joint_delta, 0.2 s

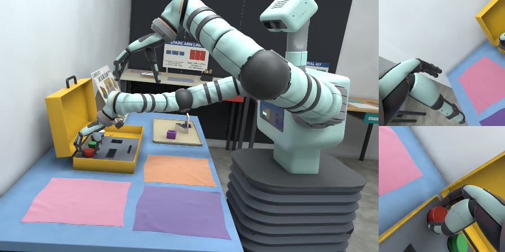R joints 70 26 -44 58 57 -75 54, 693 -122 61, 0 -4 -100, 99 11 0, 31, tips 14 17 104, 17 60 105, 3 62 105. L joints 100 60 -52 99 113 -117 98, 546 155 372, 0 0 -100, -100 0 0, 81, tips 13 10 103, 18 -89 104, 3 -90 105. Torso joints 224. Base. Camera 566 955 488, -19 -94 -28, -98 17 11

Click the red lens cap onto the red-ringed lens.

R497498498493498506496485t503530489i500482494m501488497 L501498500496500500498500 B500500500
